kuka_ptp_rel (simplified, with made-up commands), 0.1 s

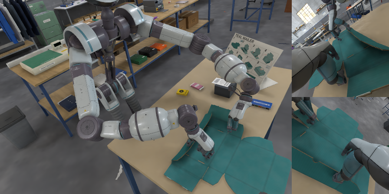R joints 66 33 -57 90 44 -80 41, 741 -131 838, -31 -1 -95, 95 8 -31, 60, tips 22 2 153, 20 110 154, 8 54 85. L joints 80 31 -77 58 121 -57 -79, 812 115 820, 2 -20 -98, -9 98 -20, 27, tips 25 -25 133, 25 -91 135, 9 -54 93. Torso joints 515. Base. Camera 1049 -661 1673, -61 52 -60, 73 67 -17

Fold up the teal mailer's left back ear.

R: GRIP(56.0)
R: SET_index({index_x 0.2, index_y 1.3, index_z -0.4})
L: PTP_REL {A1 1.26, A2 -0.57, A3 -1.05, A4 1.19, A5 -1.90, A6 0.42, A7 3.12}
